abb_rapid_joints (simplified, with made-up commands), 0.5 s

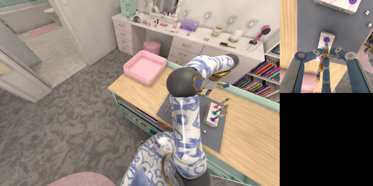R joints -56 45 -76 97 45 75 167, 520 52 190, 1 0 -100, -96 27 -1, 21, tips 0 -19 147, 16 9 147, -16 9 147. Torso joints 504. Base. Camera -1 190 716, 47 31 -83, 55 -83 0
MoveAbsJ [-56.3,44.6,-76.2,97.0,45.4,74.8,166.8], v10, fine, tool0;
g_MoveTo 21.0;
Set_thumb [0.0,-18.9,146.9];
Set_index [16.3,9.0,146.7];
Set_middle [-15.7,8.7,146.5];
Set_torso [503.7];
Set_base [0.0,0.0,0.0];

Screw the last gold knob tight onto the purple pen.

MoveAbsJ [-54.3,40.6,-71.2,96.9,41.0,72.3,146.6], v40, fine, tool0;
g_MoveTo 23.1;
Set_thumb [0.0,-20.1,146.7];
Set_index [16.6,9.4,146.8];
Set_middle [-17.6,9.9,146.4];
Set_base [0.0,-0.1,0.0];
